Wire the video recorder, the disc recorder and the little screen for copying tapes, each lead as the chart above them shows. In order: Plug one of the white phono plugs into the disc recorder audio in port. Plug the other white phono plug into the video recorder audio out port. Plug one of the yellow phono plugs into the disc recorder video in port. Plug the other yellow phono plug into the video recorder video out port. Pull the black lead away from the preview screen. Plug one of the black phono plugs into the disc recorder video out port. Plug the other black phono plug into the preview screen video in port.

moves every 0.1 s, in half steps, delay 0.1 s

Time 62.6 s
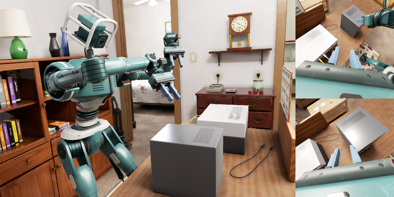C511 R525551481545572447424500435033e451513453 L539521554506572430400500490033e526539639

B517461446
B517462447
B517463448
B516465451
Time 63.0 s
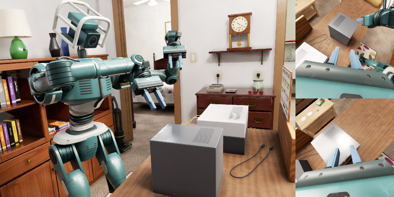C511 R507551447536572441415500448033e429513431 L532521516495572430400500507033e534539603

B515467454
B514469458
B513472461
B511475465
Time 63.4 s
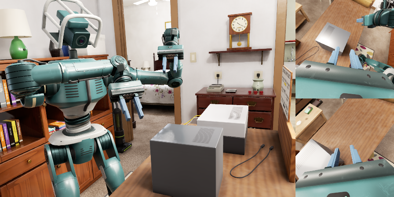C511 R487551420527572436408500460033e408513416 L521521485486572432402500520033e535539570

B510478469
B509482475
B507486480
B505489484
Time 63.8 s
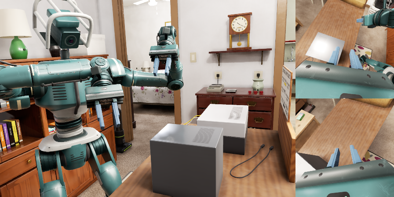C511 R471551403521572434405500469033e392513407 L512521465479572433404500530033e534539549

B504493489
hold
hold
hold
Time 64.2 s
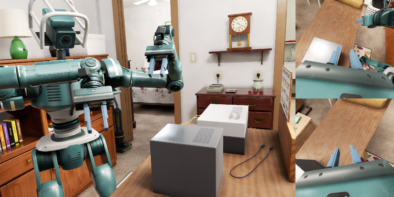C511 R465551398519572433404500472033e386513404 L508521458477572434406500533033e533539541

hold
hold
hold
hold
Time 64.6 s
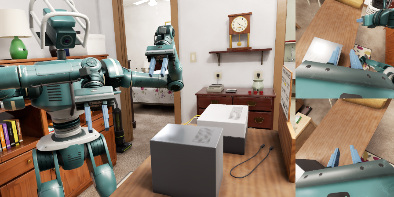C511 R466551398519572433404500472033e387513404 L508521459477572434405500533033e533539542

L531504494
L565510489
L585530494
L590546505
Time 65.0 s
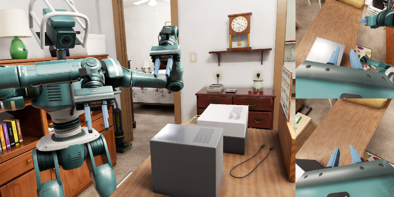C511 R466551398519572433404500472033e387513404 L515521457477572434406500533033e533540542

L588560514
L584568519501500498500
L580574522
L578574527502498499500
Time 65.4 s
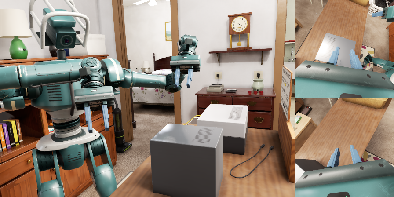C511 R466551398519572433404500472033e387513404 L534533459476572434406500533033e531542551

L574576530502498499500e488510532
L570578531504500499500
L570582529
L569582527503500497500
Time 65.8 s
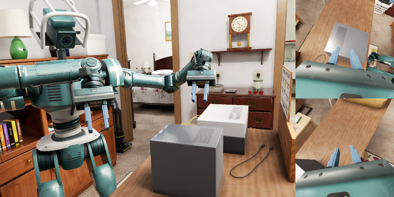C511 R466551398519572433404500472033e387513404 L550550465477572435406499533033e528544558

L567584526505500497500
L564586522505500497500
L561590519506500498500
L559592513508500498500
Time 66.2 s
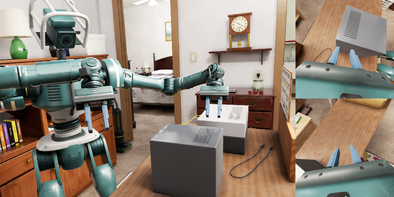C511 R466551398519572433404500472033e387513404 L564567470477574437406500533033e527548558

L555594504511500495500
L548598494514500492500
L536596480516500492500
L525590469519500493500
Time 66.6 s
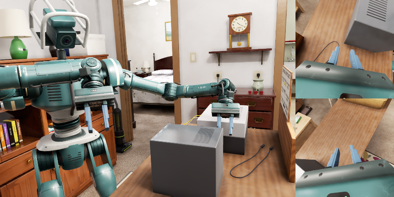C511 R466551398519572433404500472033e387513404 L576588471479579442406500534033e528554548

L511570464517500493500
L501550467513500493500
L499526482507500494500
hold
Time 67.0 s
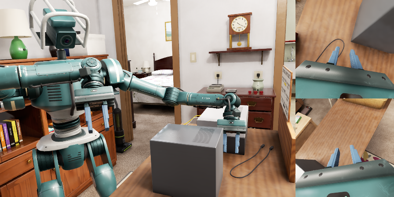C511 R466551398519572433404500472033e387513404 L579604465482586452406500534033e528558536

hold
hold
L496524491501500502496
L491546482502500501494
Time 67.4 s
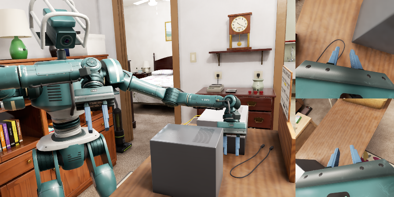C511 R466551398519572433404500472033e387513404 L579605464483586453406501534031e528558535

L491554480
L492546486
L494540491
L496532493
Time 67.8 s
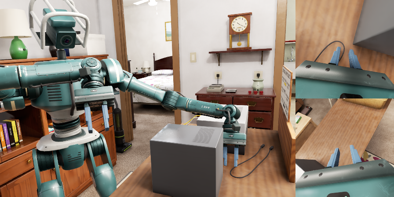C511 R466551398519572433404500472033e387513404 L577616460483587453406500534027e526561531

L499526496
L499522496
L499514498
hold
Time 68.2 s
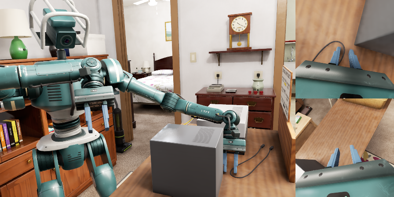C511 R466551398519572433404500472033e387513404 L576621459483587453406500534027e525563528

hold
L500504500500500500473
hold
hold
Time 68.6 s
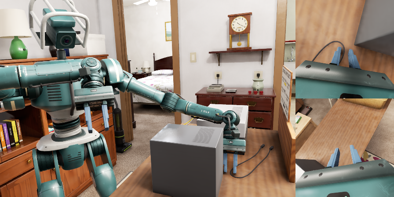C511 R466551398519572433404500472033e387513404 L576621459483587453406499534019e525563528

hold
hold
hold
L502498499
L502474499
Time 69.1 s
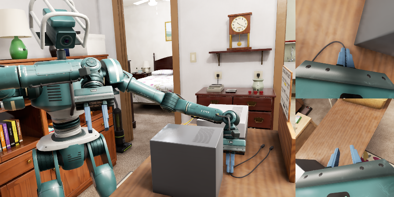C511 R466551398519572433404500472033e387513404 L576621459482587453406499534002e525563528

L502446499
L502424501498498501500e509484518
L502416501
L500412500494496502500
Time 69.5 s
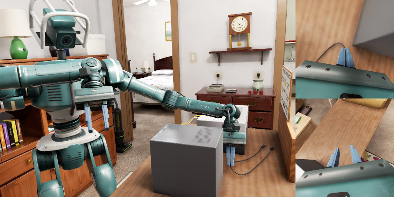C511 R466551398519572433404500472033e387513404 L577611459483587453406500534002e526561531

L498406499490494503500
L493402498487494506500
L493398496485492506500
L493398496485492504500
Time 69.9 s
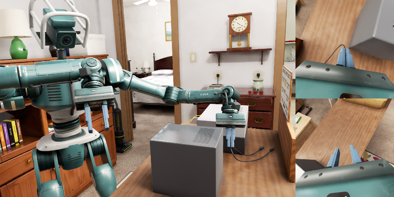C511 R466551398519572433404500472033e387513404 L576591459483583447405500530002e529556537

L493398498485492504500
L495398497483492505500
L495398495483490505500
L495404497485490504500e503486505
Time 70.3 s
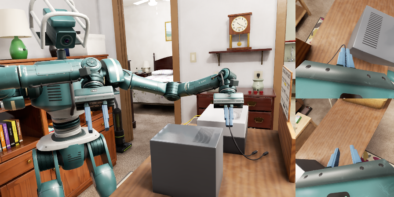C511 R466551398519572433404500472033e387513404 L575569459485576437403500524002e530551541

L493410498486492504500
L495426497488494503500
L498444499490496503500
L498470501
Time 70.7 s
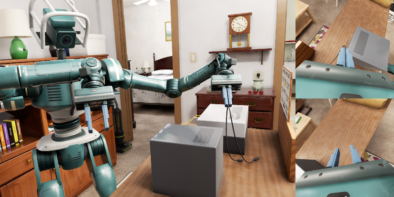C511 R466551398519572433404500472033e387513404 L574551459487569429402500518002e531548542

L500488500
hold
hold
hold
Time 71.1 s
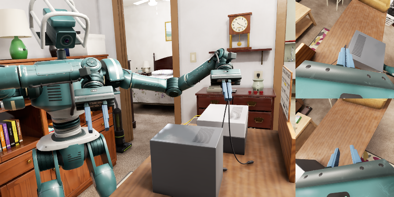C511 R466551398519572433404500472033e387513404 L573546459487567427401499517002e531546542

hold
L500502500
hold
L500502500
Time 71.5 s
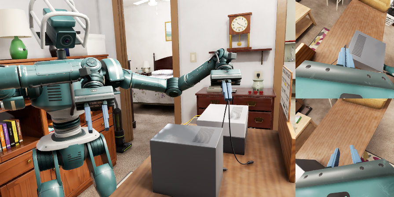C511 R466551398519572433404500472033e387513404 L573547459487567427401499517002e531547542

hold
hold
hold
hold
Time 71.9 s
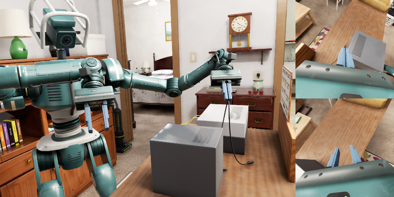C511 R466551398519572433404500472033e387513404 L573547459487567427401499517002e531547542

hold
hold
hold
hold
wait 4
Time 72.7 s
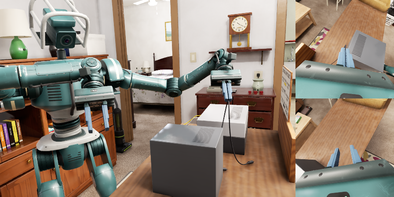C511 R466551398519572433404500472033e387513404 L573547459487567427401499517002e531547542

hold
L474500517
L447502533498502501500
L431504543498504501500
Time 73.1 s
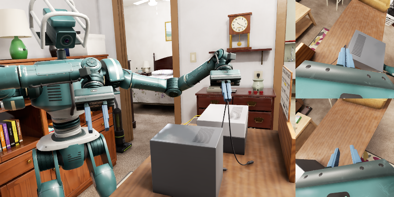C511 R466551398519572433404500472033e387513404 L572547460487567427401499517002e531547545

L425506545500506500500e474512575
L423510545500506500500e469538554
L425518547501506502500e464552545
L428530550
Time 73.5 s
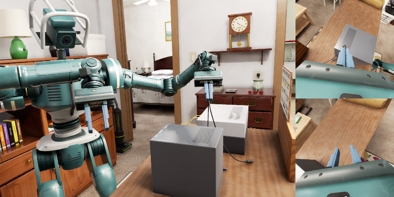C511 R466551398519572433404500472033e387513404 L556548469486567427402501520002e526550561

L431540551
L437550552502502499500
L441558551502504501500
L444564548502504501500
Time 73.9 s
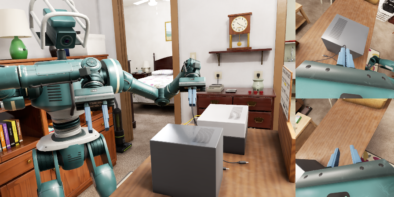C511 R466551398519572433404500472033e387513404 L542556480485567428402501521002e515565568

L448568547
L450570546504500499500
L450570546
L450568546502502499500
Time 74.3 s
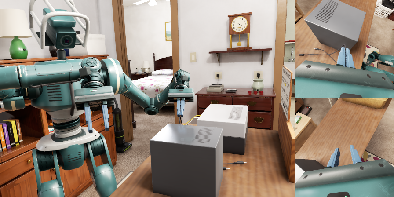C511 R466551398519572433404500472033e387513404 L531570490484568429403501523002e499579573

L450568546502502501500
L450568546504502501500
L450570546
L450568546502502499500
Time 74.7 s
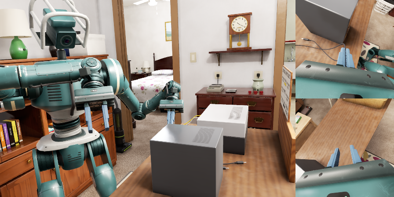C511 R466551398519572433404500472033e387513404 L521585500483570430403500523002e480586579

L450568546502502499500e400508512
L450568544
L452568544504502499500
L454564543
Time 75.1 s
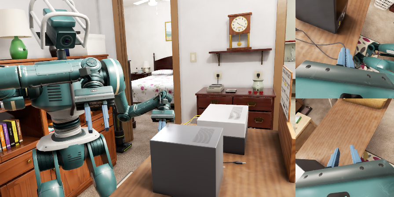C511 R466551398519572433404500472033e387513404 L510600510483570431403500524002e457588582

L457560540
L466554534502500501500
L474546526e454494491
L478538518e462504481
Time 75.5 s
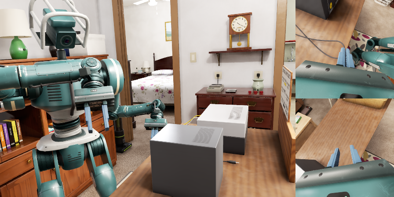C511 R466551398519572433404500472033e387513404 L501613518483572432403500525002e441585584

L483532515500500500531e468504482
L492518508e485502491
L497506503
hold
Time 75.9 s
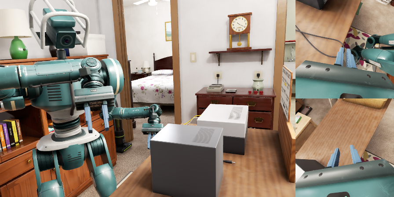C511 R466551398519572433404500472033e387513404 L497620521483571432403500525014e435585581

hold
hold
L502494499
L502470501
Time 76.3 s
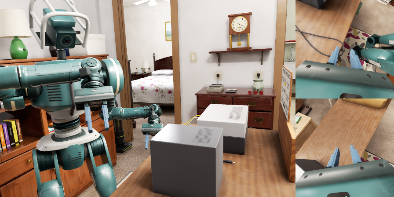C511 R466551398519572433404500472033e387513404 L497620521483572432403500525033e435585581

L506444507
L525438516500494500500
L549446520500488500500
L569458494500478500500
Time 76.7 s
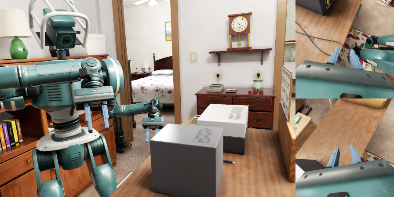C511 R466551398519572433404500472033e387513404 L500610523484572432403500523033e438583584

L580466460500470500500e564528483
L584470441498466501500e569534471
L582472435498466501500e570530469
L575474439499466498500e564526469
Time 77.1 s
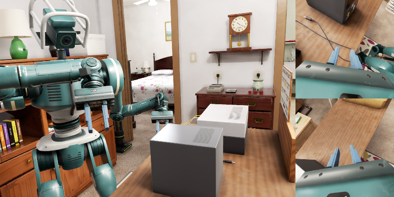C511 R466551398519572433404500472033e387513404 L516602517497572431400500504033e451588582

L568476445499466498500
L559480451499464498500
L555484457499464498500
L548486462500466500500
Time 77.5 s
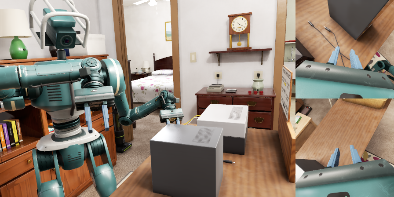C511 R466551398519572433404500472033e387513404 L530598505515572432402500478033e464593575

L545486467498466501500
L542488470499464498500
L537490474499464498500
L533490475500466500500
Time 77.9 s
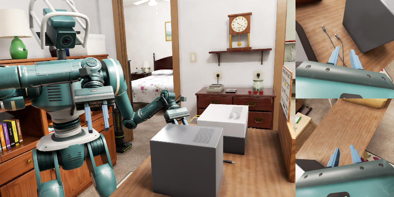C511 R466551398519572433404500472033e387513404 L540595497532572438411500454033e470596568

L531490477500466500500
L530492482499468498500
L526494483498470499500
L521496486500474500500
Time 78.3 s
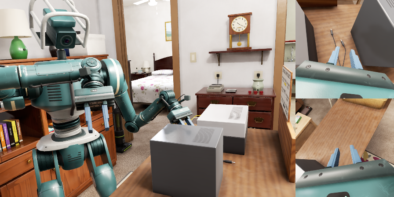C511 R466551398519572433404500472033e387513404 L547593492547572448426500433033e475598560

L514496492500480500500
L507498496500490500500
hold
hold
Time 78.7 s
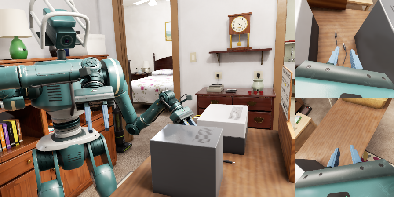C511 R466551398519572433404500472033e387513404 L550592490553572455436500423033e477600554

hold
L514496498500490500500
L530490496500480500500
L539474492500474500500e550490477
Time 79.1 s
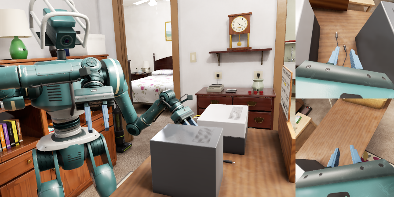C511 R466551398519572433404500472033e387513404 L553592490556572458440500420033e477600553

L543466489500472500500e568476490
L551494489500478500500e561470513
L559536489500486500500e543472530
L558566491500492500500e529476538
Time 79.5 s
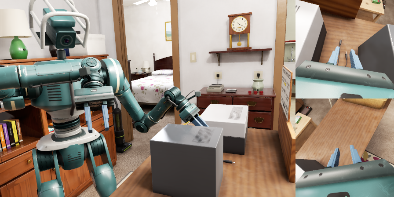C511 R466551398519572433404500472033e387513404 L563589488562572469455500411033e489596551

L550574493500494500500e520476538
L536566497500496500500e516478531
L527552499e514482523
L515530500500498500500e508492514
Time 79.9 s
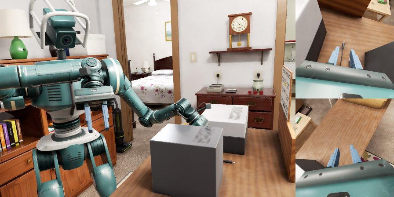C511 R466551398519572433404500472033e387513404 L573603486563572472460500409033e495590558

L504510499
L499500498
hold
L502504499
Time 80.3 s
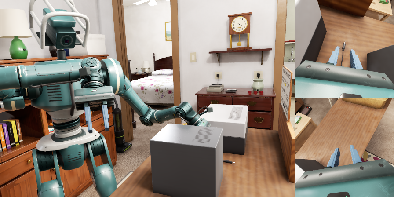C511 R466551398519572433404500472033e387513404 L574605486564572473460500408033e496589559

L513516494498502501500
L526528487498504499500
L531538486499504498500
L530542488500504500500
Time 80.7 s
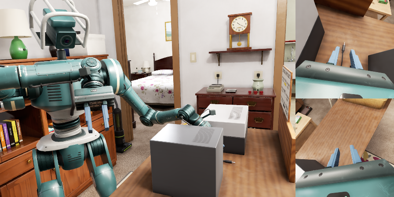C511 R466551398519572433404500472033e387513404 L578610485564571471459500409033e497589558

L522538490
L513532493500502500500
L505518497
L502506499
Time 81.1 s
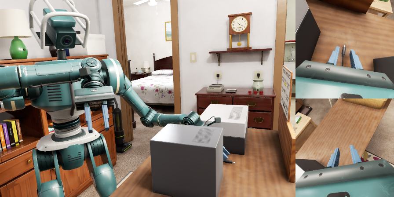C511 R466551398519572433404500472033e387513404 L582617483563572470457500410033e498590555

hold
hold
L502510499
L504520499e502498501
L504522499e505496503
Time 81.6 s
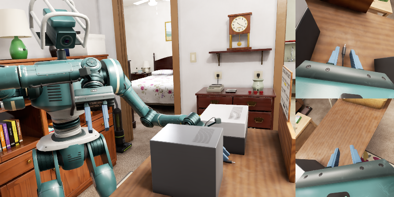C511 R466551398519572433404500472033e387513404 L582618483563572470457500410033e497590555

L504516501e505496503
L502510499
hold
L500502500502502501500
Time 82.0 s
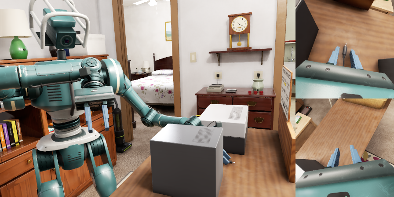C511 R466551398519572433404500472033e387513404 L583622483563572470457500410033e498589555

L500502500502502501467
L500502500500500500500
hold
hold
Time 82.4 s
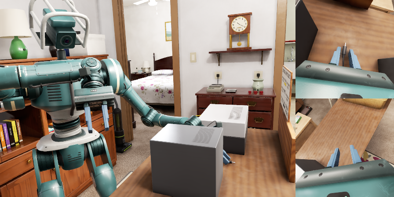C511 R466551398519572433404500472033e387513404 L583622482563572470457500410021e499589555

hold
hold
L501496502
L497472503
